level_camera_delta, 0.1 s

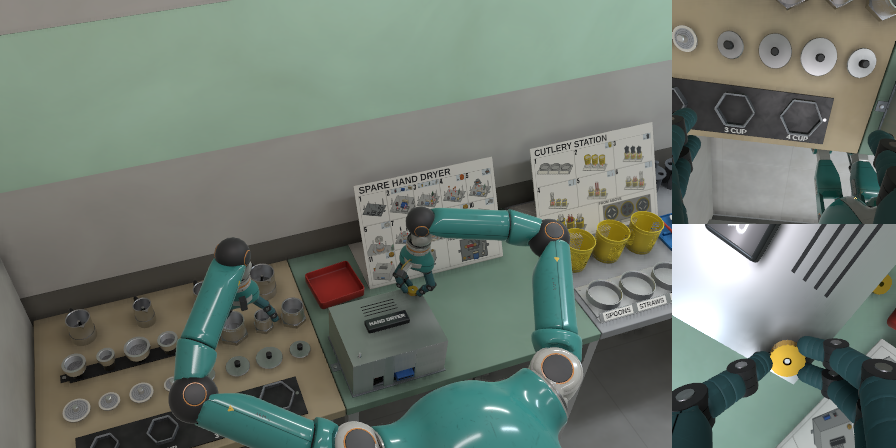R 188 1345 1218, 0 100 1, -83 -1 56, 18, tips 0 -17 145, 12 18 146, -12 17 146. L -224 1260 1027, 0 100 0, 92 0 39, 126, tips 0 75 145, 12 -74 147, -12 -74 147. Base. Camera 2346, -1 68 74, 100 1 0

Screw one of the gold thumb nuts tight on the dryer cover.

R498499499499555500486t500511496i500491497m500495498 L500500500 B500500500
